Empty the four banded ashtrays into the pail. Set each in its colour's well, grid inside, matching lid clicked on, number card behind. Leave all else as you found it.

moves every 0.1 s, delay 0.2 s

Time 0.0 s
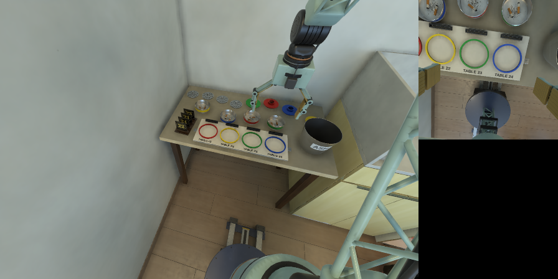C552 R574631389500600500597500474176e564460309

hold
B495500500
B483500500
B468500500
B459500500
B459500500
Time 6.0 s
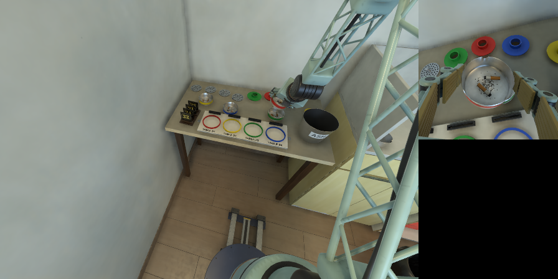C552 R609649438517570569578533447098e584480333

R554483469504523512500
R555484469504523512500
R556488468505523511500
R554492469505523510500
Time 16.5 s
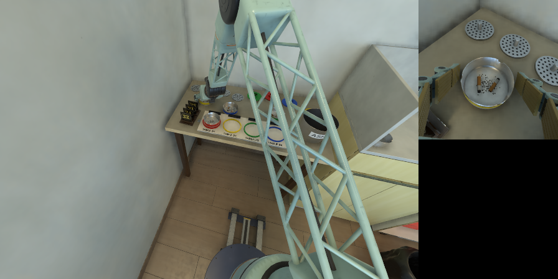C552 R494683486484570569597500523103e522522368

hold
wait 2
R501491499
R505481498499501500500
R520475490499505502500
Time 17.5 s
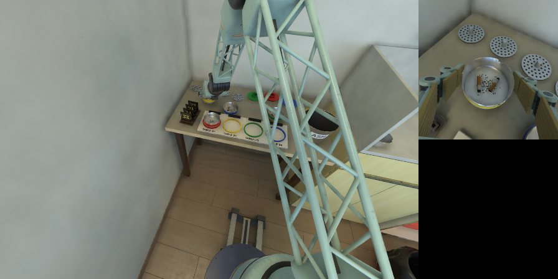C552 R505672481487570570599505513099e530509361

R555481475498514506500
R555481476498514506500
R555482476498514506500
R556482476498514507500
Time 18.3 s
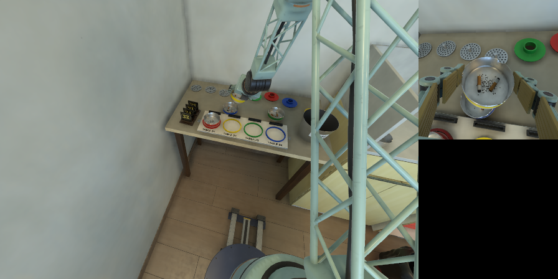C552 R553655458498570571592528474099e555488346

R557485475500516506500
R556486475500516506500
R557488475500516506500
R557489474500516507500
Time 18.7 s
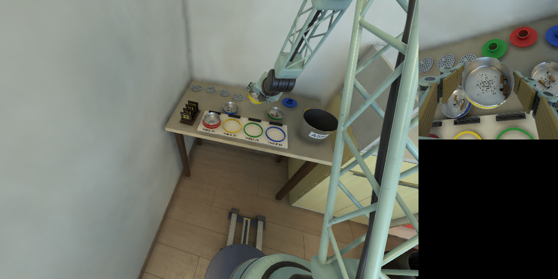C552 R577649447506570571581538455099e567481338

R557490475501516507500
R557491474501517506500
R558492475501517505500
R558492475501517505500
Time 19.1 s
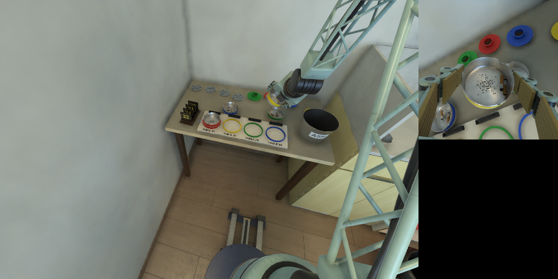C552 R601644436514571569564547439099e579476330

R558493474502517506500
R557493474502517506500
R557492474502517506500
R557492475502517505500
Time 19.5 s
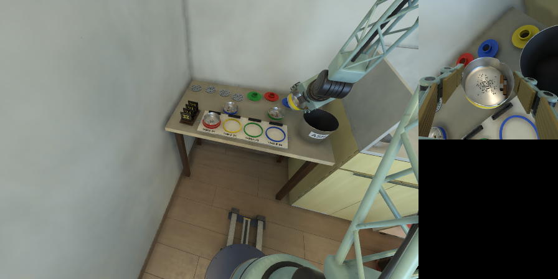C552 R626641424523571567542554428099e591473322

R555493476502517505500
R544495481502514504500
R531496486502510502500
R516497493
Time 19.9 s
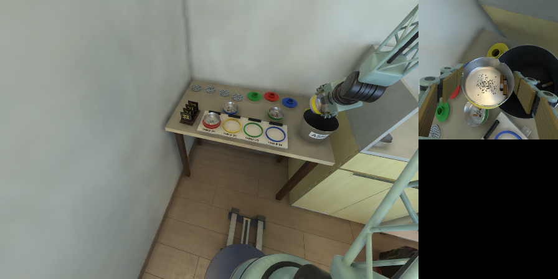C552 R650638413531571563519560422099e600471315

R506499499
hold
hold
hold
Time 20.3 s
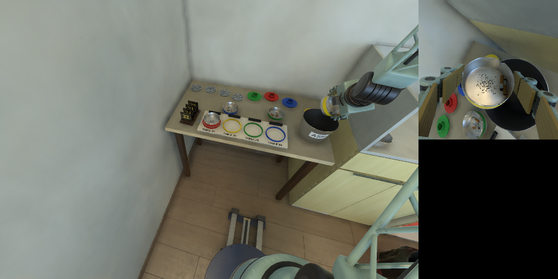C552 R656637410534571562514561422099e602471314

hold
R499501499504507506500
R499502498509515512500
R498503498513521517500
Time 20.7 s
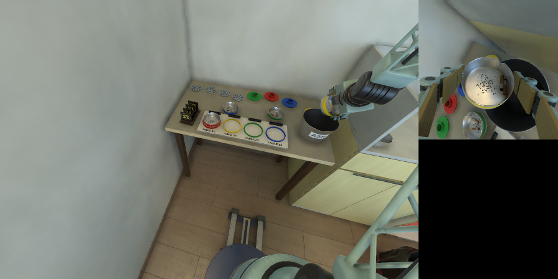C552 R656637411534571562512562422099e601471314

R498504498516524520500
R498504498518524521500
R498505498519523521500
R498505498521523522500
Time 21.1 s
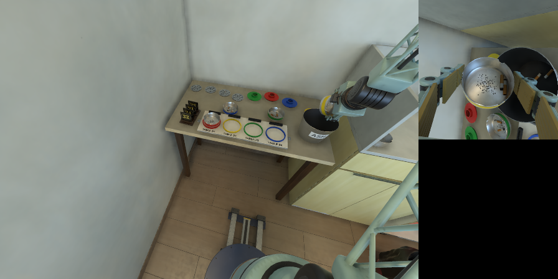C552 R655638410537567565469574441099e602473316

R498505499523522521500
R498507499524520521500
R498507499526518519500
R498507499527516517500
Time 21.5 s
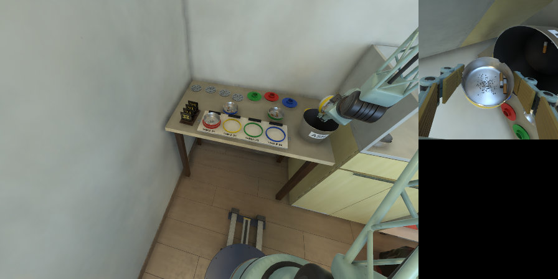C552 R654640409540557572431570483099e606479323

R498508501528512514500
R499508502527509511500
R499507501526507509500
R499506501525505506500
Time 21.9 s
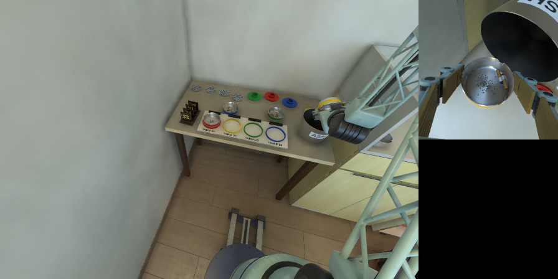C552 R653643409544538581415548524099e614496338

R499506501521503502500
R500504501512501500500
R500501500
hold
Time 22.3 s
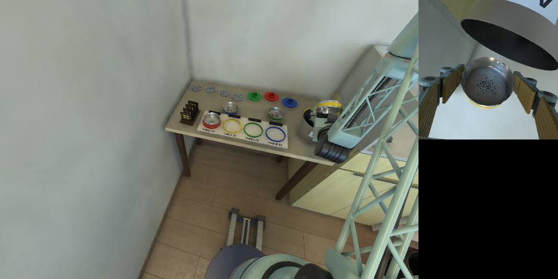C552 R652646409548516586414529542099e620516350

hold
hold
R492493501497498496500
R482488502492496491500
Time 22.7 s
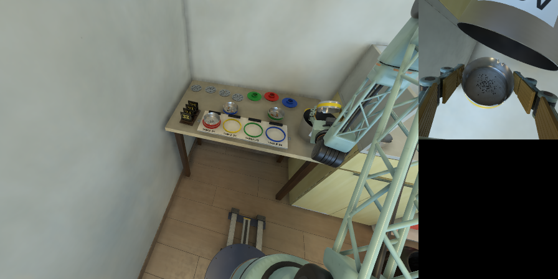C552 R653646409548514587414529542099e621517351

R464489504485491482500
R449495507478487474500
R442501507477484470500
R442504507477482470500
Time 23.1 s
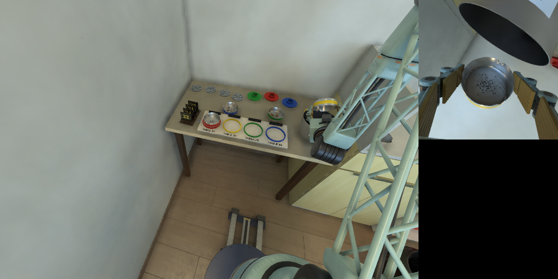C552 R641642410542520588419553527099e609507350

R443508507478480470500
R443510507479478469500
R444513507480477469500
R443515507481475468500
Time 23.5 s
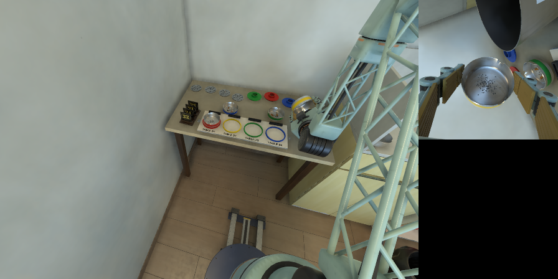C552 R616645414531532589453587485099e592499350

R441516507481474467500
R442518507482473468500
R442518506484471468500
R443519506485470468500
